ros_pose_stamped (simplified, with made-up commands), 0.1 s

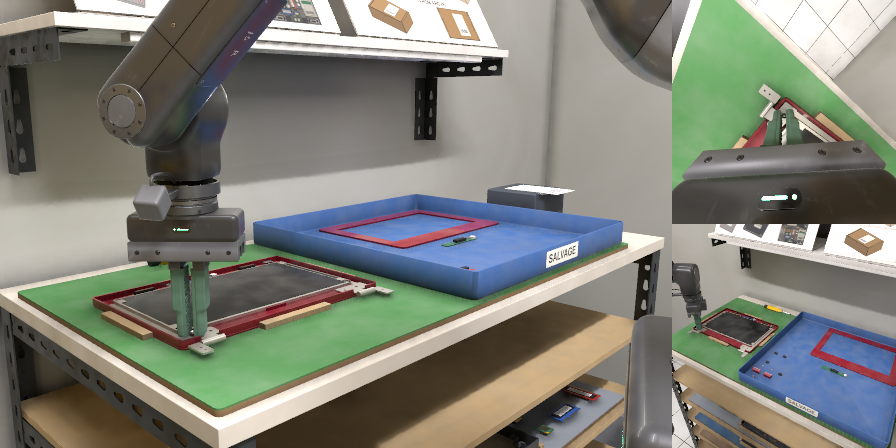R 591 11 828, 0 0 -100, 92 40 0, 6. Base. Camera 179 532 1064, 42 -89 -20, -91 -42 0
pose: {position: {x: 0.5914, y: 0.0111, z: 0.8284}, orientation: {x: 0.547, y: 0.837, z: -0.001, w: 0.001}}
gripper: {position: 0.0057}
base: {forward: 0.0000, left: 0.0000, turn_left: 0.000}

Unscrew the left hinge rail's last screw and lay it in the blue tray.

pose: {position: {x: 0.5916, y: 0.0109, z: 0.8286}, orientation: {x: 0.337, y: 0.942, z: -0.001, w: 0.001}}
gripper: {position: 0.0000}
base: {forward: 0.0000, left: -0.0001, turn_left: 0.000}
